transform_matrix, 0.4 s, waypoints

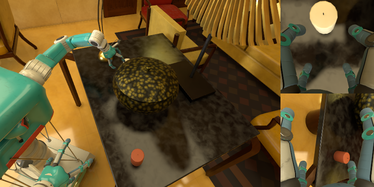R 427 -19 193, -12 76 -64, 94 29 16, 126, tips 0 -73 123, 72 0 123, 0 72 123, -72 0 123. L 296 641 99, 39 36 -85, 92 -10 38, 93, tips 0 53 123, 53 0 123, 0 -54 123, -54 0 123. Camera 667 -102 782, -15 61 -78, 94 34 8
right matrix: -0.305 0.945 -0.121 0.427 0.583 0.286 0.761 -0.019 0.753 0.162 -0.637 0.193; gripper: 0.126; thumb: 0.000 -0.073 0.123; index: 0.072 0.000 0.123; middle: 0.000 0.072 0.123; ring: -0.072 0.000 0.123
left matrix: -0.051 0.921 0.386 0.296 0.928 -0.099 0.359 0.641 0.369 0.377 -0.850 0.099; gripper: 0.093; thumb: 0.000 0.053 0.123; index: 0.053 0.000 0.123; middle: 0.000 -0.054 0.123; ring: -0.054 0.000 0.123

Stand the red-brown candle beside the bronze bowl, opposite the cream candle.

right matrix: -0.306 0.945 -0.120 0.427 0.583 0.285 0.761 -0.019 0.753 0.163 -0.637 0.193
left matrix: 0.397 0.763 0.510 0.260 0.854 -0.511 0.099 0.551 0.336 0.396 -0.855 0.105; gripper: 0.092; middle: 0.000 -0.053 0.123; ring: -0.053 0.000 0.123
